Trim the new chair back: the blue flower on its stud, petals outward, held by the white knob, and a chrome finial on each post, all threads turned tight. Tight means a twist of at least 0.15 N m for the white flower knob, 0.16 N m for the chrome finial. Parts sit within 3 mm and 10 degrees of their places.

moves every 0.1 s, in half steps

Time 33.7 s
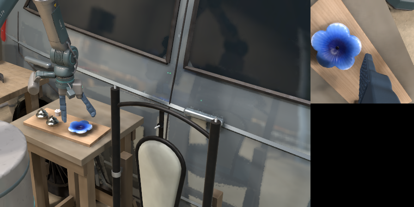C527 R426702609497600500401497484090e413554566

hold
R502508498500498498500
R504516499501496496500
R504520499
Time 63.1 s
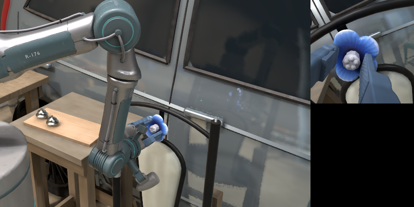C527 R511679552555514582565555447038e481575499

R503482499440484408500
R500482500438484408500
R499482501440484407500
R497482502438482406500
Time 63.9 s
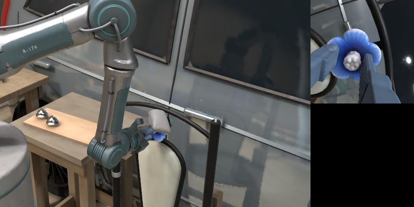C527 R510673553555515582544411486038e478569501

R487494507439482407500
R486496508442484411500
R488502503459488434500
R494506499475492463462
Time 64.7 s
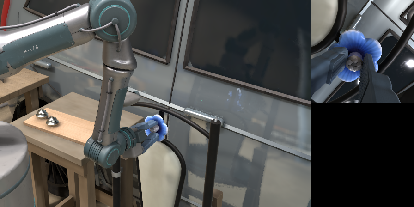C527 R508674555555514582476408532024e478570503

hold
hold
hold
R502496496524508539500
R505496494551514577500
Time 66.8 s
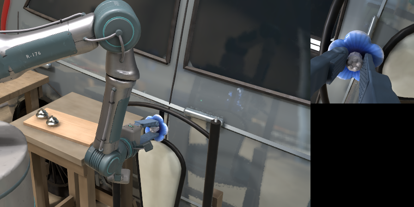C527 R508679554556514582487599492024e481576502

R488496506559516591500
R488494506561514592500
R490492504560514591500
R492490504559516591500
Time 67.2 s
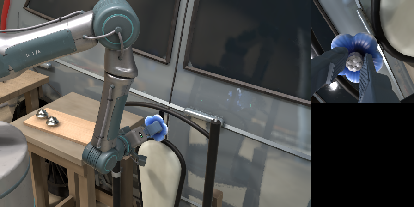C527 R507678555555514582435569532024e480575504

R494488504559516591500
R493488503557514584500
R496490500537510552500
hold
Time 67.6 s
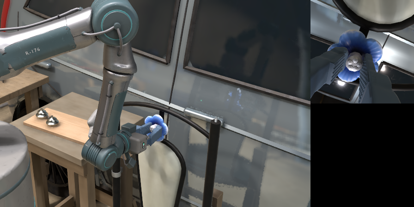C527 R506677556555515582417507555024e479573505

hold
hold
R497498500500500500514
hold
hold
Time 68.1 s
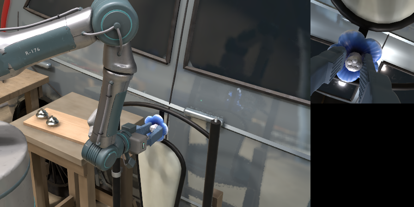C527 R506677556555515582416506555027e479573505

hold
hold
hold
R496498498494498489500
R492500499482494471500
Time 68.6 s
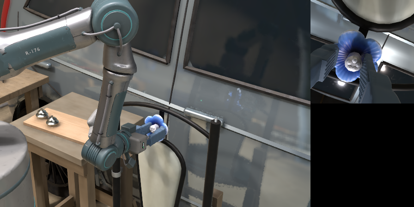C527 R506677556555515582417507555038e479574505

R493506498468490448500
R498510496451488426500
R503510493441486411500
R506506491438482407500
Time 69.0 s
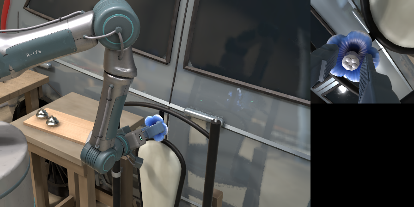C527 R505679555555514582433566534038e480576505

R509506491439482408500
R510504490438484408500
R510500490439484407500
R510496490438484407500
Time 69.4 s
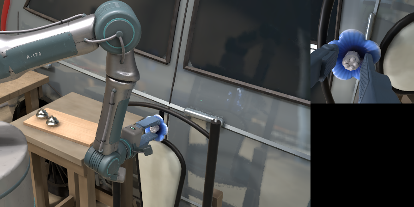C527 R508680554555514582484598494038e481577502

R510494490437484407500
R510490492438484407500
R509486493439484407500
R507484495440484407500
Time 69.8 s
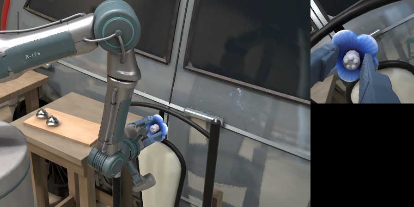C527 R510679552555514582551572453038e481576500

R505484497438484408500
R503482499438484408500
R497482500439482408500
R496482501438482406500
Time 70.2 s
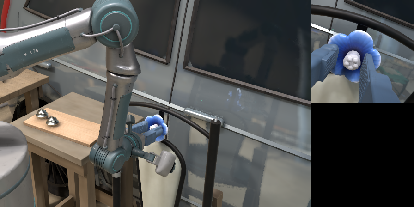C527 R512676552555515582583496445038e480572499

R495482502439484407500
R491484506441484407500
R490486508439482407500
R489490506438482407500
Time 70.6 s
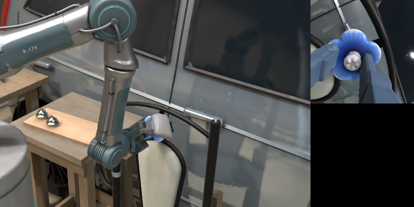C527 R510673553555515582558423475038e478569501

R486492507438482407500
R485496507440482407500
R487500505450486421500
R491504500468490449500
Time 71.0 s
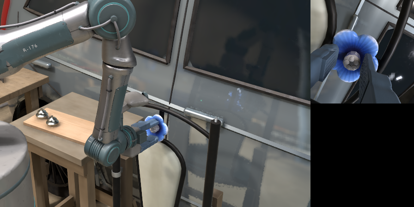C527 R508673555555515582488404525038e478569503

R496504498483494475462
R499500497493498490500
hold
hold
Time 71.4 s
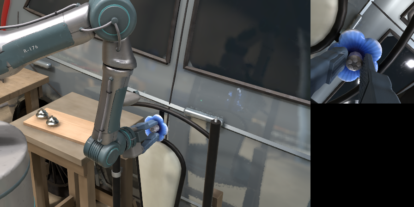C527 R508674555555515582476408532024e478570503

hold
hold
hold
hold
R502496496526508540500
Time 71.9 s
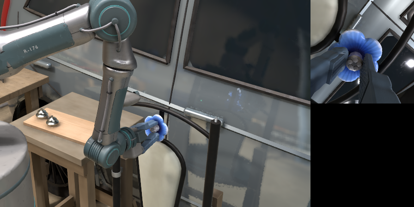C527 R508674555555514582480407530024e478570503

R507496494551514577500
R508498493558516590500
R508500492559518589500
R507502494560518592500
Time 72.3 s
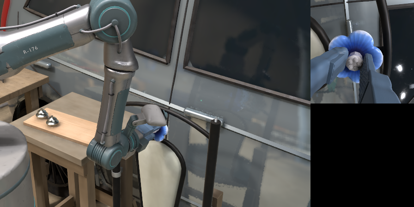C527 R510674554555514583546412484024e479570501

R505504493559518591500
R503506495558518590500
R503508494558518592500
R500510496559516593500
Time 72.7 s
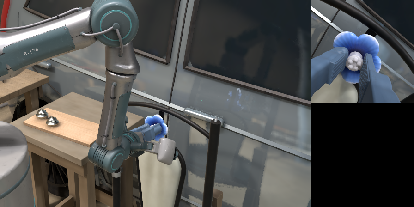C527 R511676553555514582583476449024e479572500

R497510496560516591500
R495510498559516592500
R494510499559516591500
R492508501558516590500
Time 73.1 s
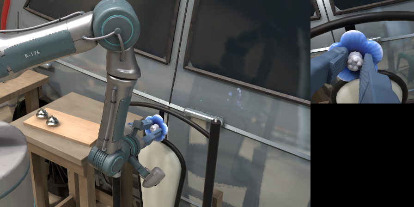C527 R510678552555513583565555448024e481575500

R490508502557516592500
R489506503559516592500
R489504504558516593500
R488500505559516593500
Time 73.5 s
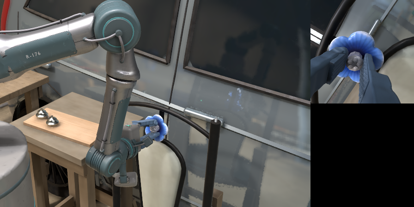C527 R509679553555514582504598481024e481576501

R488498506558516592500
R488496506559516591500
R488494506560516590500
R490492506560516591500
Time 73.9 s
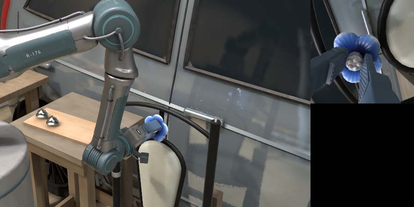C527 R507679555556514582441576527024e480576504

R492490504559514591500
R494488504559516591500
R495488503557514584500
R497492501537508552500
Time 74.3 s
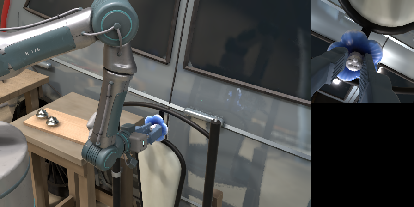C527 R506677556555515582416510554024e479573505

R497496500
hold
R497498500500500500500
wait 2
R497498500499500498514
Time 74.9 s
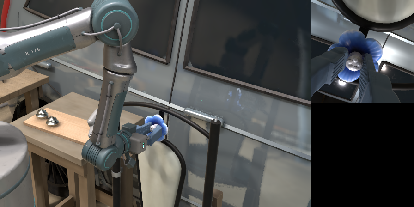C527 R506677556555515582417506555024e479573505

hold
hold
hold
R497496497499500496500
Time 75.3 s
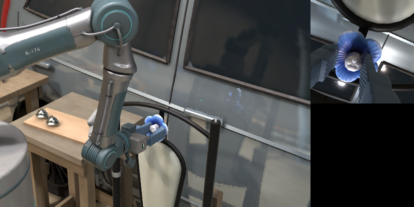C527 R506677556555515582417507555038e479573505

R494500499489496481500
R493504501474492461500
R496508499458488437500
R501510494446486417500
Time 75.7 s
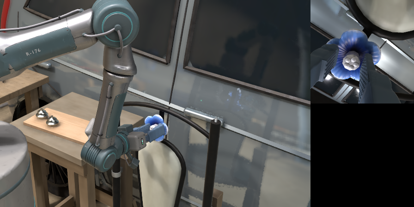C527 R505678556555515582421540546038e480575505

R505508491440484410500
R508506489438484407500
R509504488437484406500
R508502490438484408500
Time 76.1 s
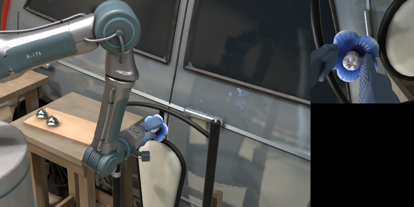C527 R507680554555514582459591512038e481577503

R510498492438484409500
R510496492438484407500
R510492490438484406500
R510488490438484407500
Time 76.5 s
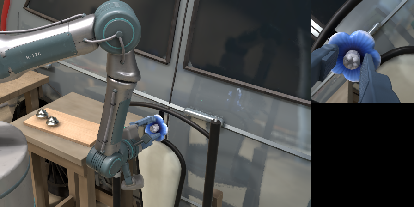C527 R510680553555514582536584461038e481577501

R509484493438484409500
R505484497440482408500
R503484499439482408500
R501482498439484406500
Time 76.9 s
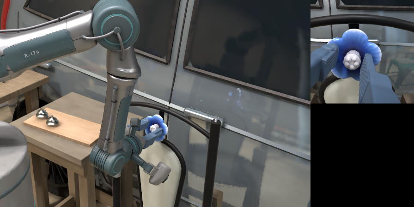C527 R512677552555515582581517444038e480573499

R499480501440484407500
R495482503438484406500
R493484504438484406500
R490486507439482406500
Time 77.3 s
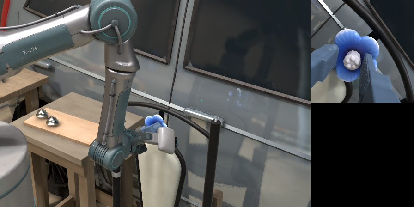C527 R511674553555515582569437465038e479570500

R489488507440482408500
R486490507441484409500
R485494508439484407500
R485498507442482411500
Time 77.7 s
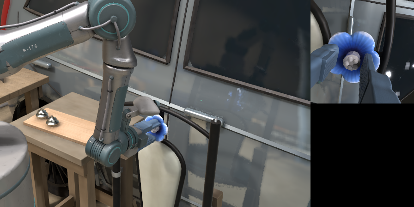C527 R509672554555515582520402504038e478569503

R490502502458486435500
R494504499475492463462
R496504498490498484500
R496500498498500495500
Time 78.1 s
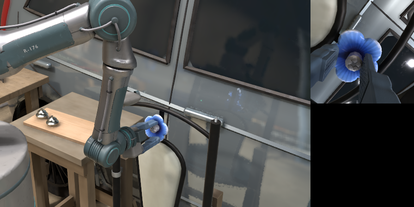C527 R508673555555515582477408532038e478570503

hold
R499498497
hold
hold
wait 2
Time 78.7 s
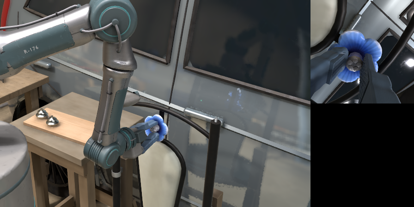C527 R508674555555514582476408531024e478571503

R502496496524506539500
R507496494549514576500
R508498493558516590500
R508500492558516591500
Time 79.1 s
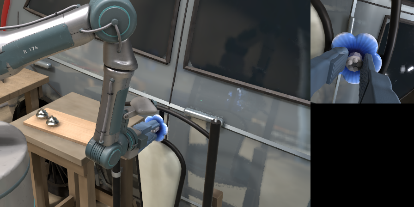C527 R509673554555514583521402502024e479570502

R507504492559516593500
R505506491558516593500
R504508493558516592500
R503510494556516592500
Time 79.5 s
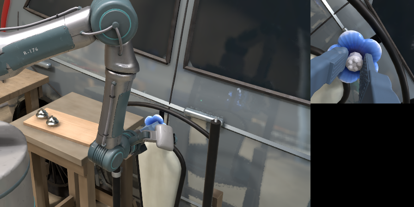C527 R511675553555513583575448459024e479572500

R500510496557516591500
R497512496558516591500
R495512498559516592500
R494510499558516592500
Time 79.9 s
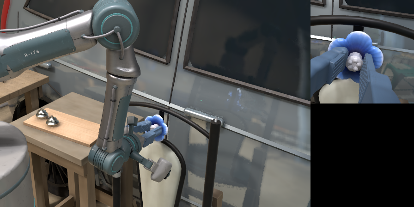C527 R511677552555513582578527444024e480574500

R492510501557516591500
R490508502557516592500
R489506503559516591500
R487504504558516592500
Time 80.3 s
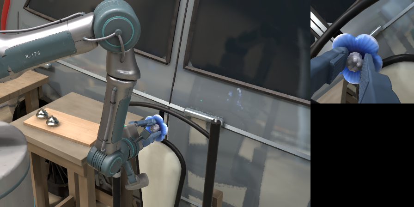C527 R510679553555514582538584461024e481576501

R486502505559516593500
R486498506560516591500
R486496506559514591500
R488494506559514590500
